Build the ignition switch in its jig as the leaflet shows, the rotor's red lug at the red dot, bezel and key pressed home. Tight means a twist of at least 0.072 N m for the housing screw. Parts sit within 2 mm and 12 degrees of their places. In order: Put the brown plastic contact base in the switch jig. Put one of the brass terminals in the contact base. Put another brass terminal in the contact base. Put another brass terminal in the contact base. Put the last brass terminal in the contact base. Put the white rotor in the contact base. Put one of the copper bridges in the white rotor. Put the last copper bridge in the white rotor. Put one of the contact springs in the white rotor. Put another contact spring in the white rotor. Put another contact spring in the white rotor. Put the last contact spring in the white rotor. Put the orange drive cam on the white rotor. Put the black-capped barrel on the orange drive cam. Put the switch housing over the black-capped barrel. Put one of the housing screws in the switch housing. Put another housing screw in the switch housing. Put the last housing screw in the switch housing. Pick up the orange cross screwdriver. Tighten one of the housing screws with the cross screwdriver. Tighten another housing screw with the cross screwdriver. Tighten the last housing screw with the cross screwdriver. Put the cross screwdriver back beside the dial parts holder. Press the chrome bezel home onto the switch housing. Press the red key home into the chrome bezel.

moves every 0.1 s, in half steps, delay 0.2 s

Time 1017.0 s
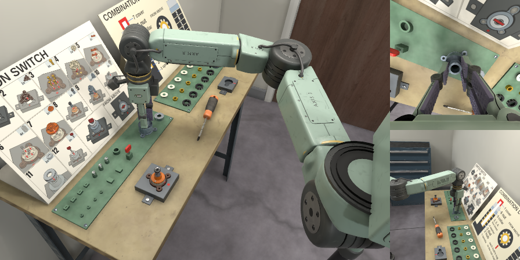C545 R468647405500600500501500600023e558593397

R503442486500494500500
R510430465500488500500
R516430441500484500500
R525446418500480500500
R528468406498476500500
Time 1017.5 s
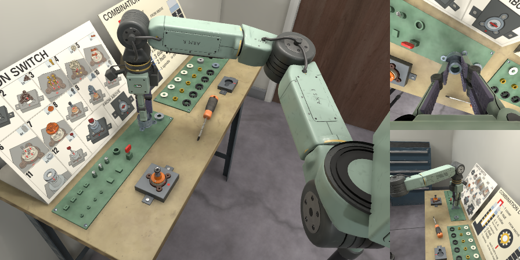C545 R469636401500600500496500600023e559587396

R530484398498474498500e516500501
R530494396498474498500e508504502
R530500396500474498500e504498500
R530506396498476500500
R526518408498480500500
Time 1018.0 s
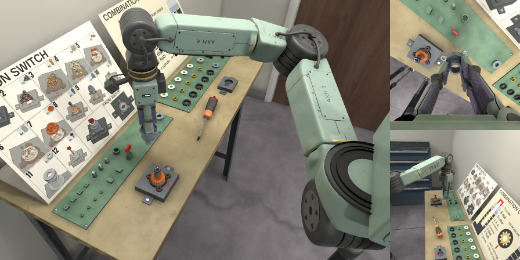C545 R476627378500600501475499597023e563583395

R522534427498484498500
R513542453498490498500
R507540478498494500500
R502524494
R500508500
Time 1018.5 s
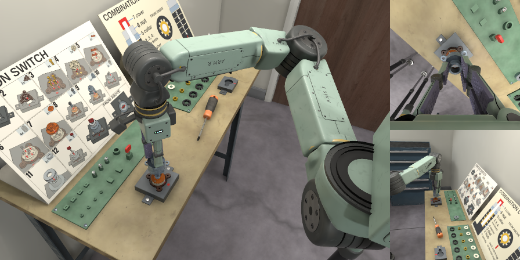C545 R482633357500600501460499592023e563584396

hold
R500500500
hold
R500504500
R500508500
R500512500
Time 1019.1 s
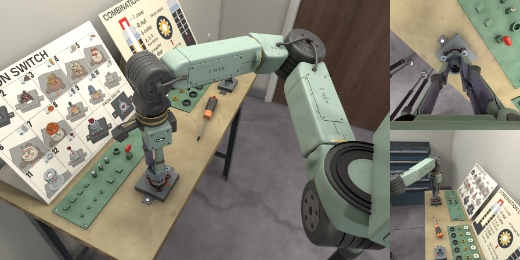C545 R482637356500600500459500591023e563586396

R500512500
R500512500
R500510500
R500510500
R500508500
